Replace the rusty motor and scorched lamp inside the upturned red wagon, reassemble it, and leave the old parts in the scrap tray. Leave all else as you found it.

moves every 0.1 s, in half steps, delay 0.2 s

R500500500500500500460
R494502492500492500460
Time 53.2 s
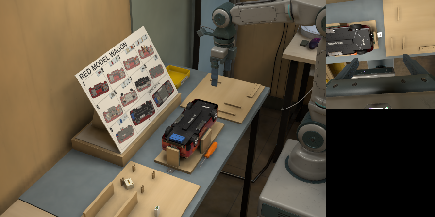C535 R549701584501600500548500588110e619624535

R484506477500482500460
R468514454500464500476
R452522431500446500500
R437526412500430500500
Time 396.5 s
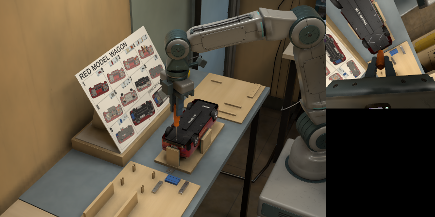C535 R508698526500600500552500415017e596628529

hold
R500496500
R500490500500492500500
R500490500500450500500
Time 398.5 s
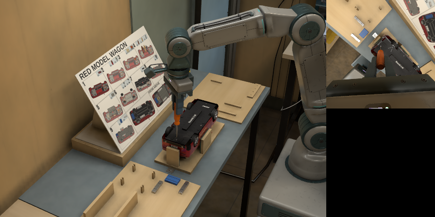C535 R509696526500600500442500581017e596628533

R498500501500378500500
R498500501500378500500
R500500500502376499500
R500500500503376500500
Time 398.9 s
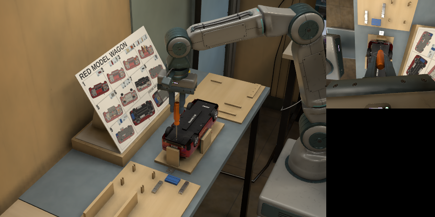C535 R508697526500600500401500517017e596628535

R498500501501378502500
R498500501500378500500e498500501
R499504498502386499500
R499508498502426499500
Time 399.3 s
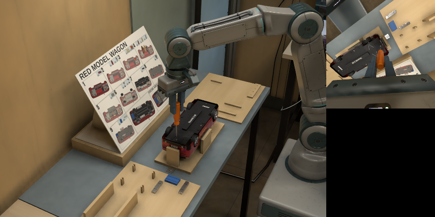C535 R508697526500600500434500425017e596628536

R500508500500480500500
R501506502498546501500
R501504502498594501500
R501504502498618501500
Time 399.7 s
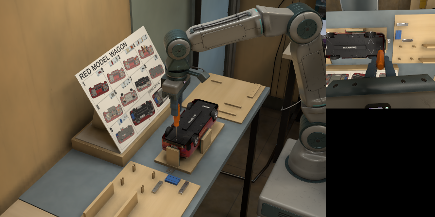C535 R508698526500600500448500414017e595628536

R500504500499624498500
R502504499499624498500
R502504499498622501500
R502502499498624501500
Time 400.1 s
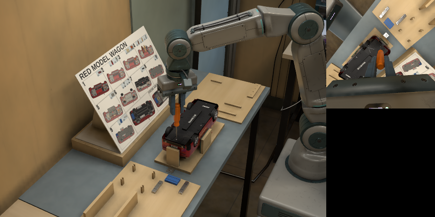C535 R508698526500600500401500485017e595628535

R502502499497624500500
R500502497497624500500
R500502497498622501500
R500502497498622501500
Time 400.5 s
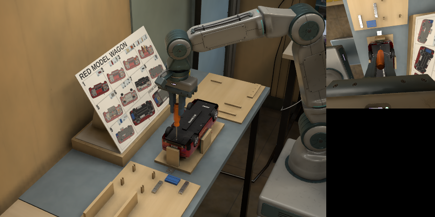C535 R509698526500600500419500559017e596628534

R499502498497624500500
R499502498497624500500
R499502498497624500500
R499502498498622501500
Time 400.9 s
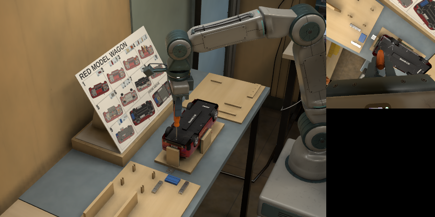C535 R509698526500600500496500600017e596628532

R499502498498622501500
R499502498498624501500
R499502498498624501500
R498502501498622501500
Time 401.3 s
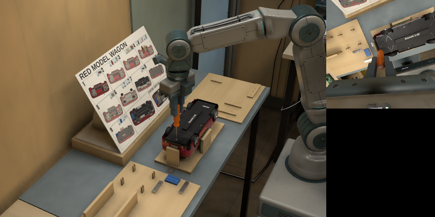C535 R508698525500600501583500556017e596628531

R498502501498622501500
R498502501498624501500
R498502501498618501500
R500502500498590501500
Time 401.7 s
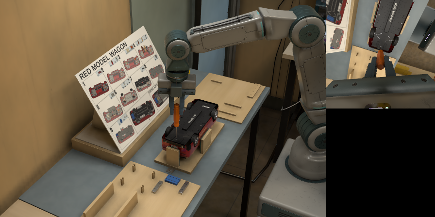C535 R508698525500600500598500481017e596628530

R500502500498558501500
R500502500498544501500
R500502500500540500500
R499502498500540500500
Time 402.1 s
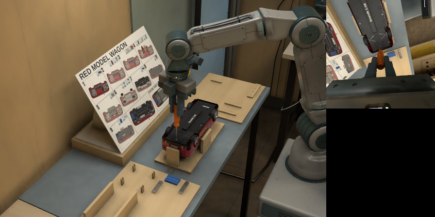C535 R508698526500600500568500427017e596628529

R498500501498538501500
R498496501498524501500
R500490500500500500500
R502490499500450500500
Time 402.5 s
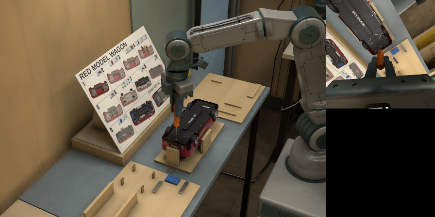C535 R508698526500600500548500412017e596628529

R502494499500404500500
R500498500502382499500
R500500500502378499500
R502500499502378499500
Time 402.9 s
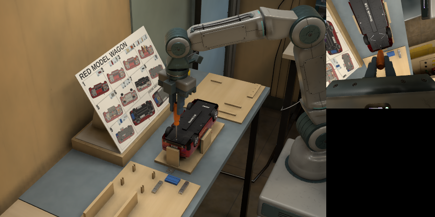C535 R508697525500600500588500452017e596628530

R502500499500378500500
R502500499500378500500
R501500502502378499500
R503500500502376499500
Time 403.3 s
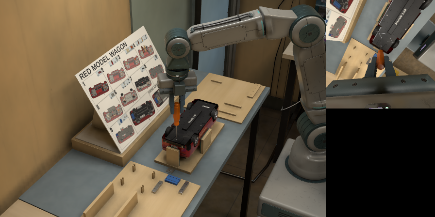C535 R508697525500600500592500538017e596628531

R503500500502376499500
R501500502500378500500
R501500502500378500500
R501500502502378499500
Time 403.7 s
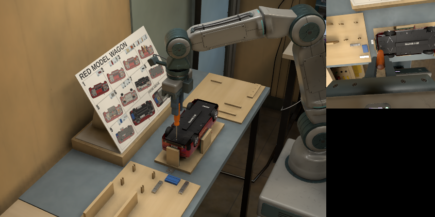C535 R509697525500600500527500596017e596628532

R501498502503378500500
R498500501500376500500
R500500503500376500500
R500500503502378499500
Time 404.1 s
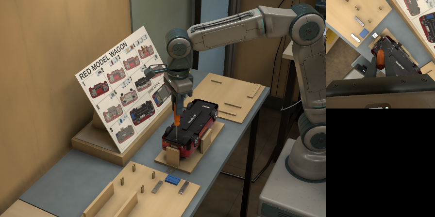C535 R509697526500600500452500587017e596628533

R500500500503378500500
R498500501503378500500
R498500501500378500500
R498500501500376500500
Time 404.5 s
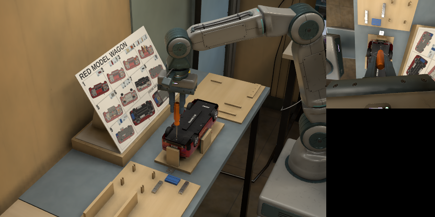C535 R508697526500600500401500516017e596628534

R498500501502376499500e497502500
R499502498502378499500
R499502498502386499500
R498502501500428500500
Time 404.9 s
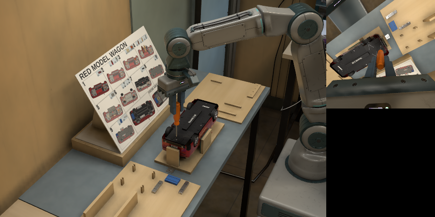C535 R508697526500600500434500425017e595628535

R500500500500472500500
hold
hold
R501504502
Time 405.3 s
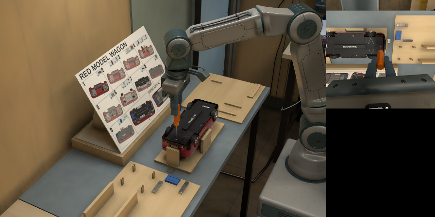C535 R508697526500600500461500408017e595628536

R501508502500508500500
R501506502498550501500
R503504500498594501500
R502504499500618500500
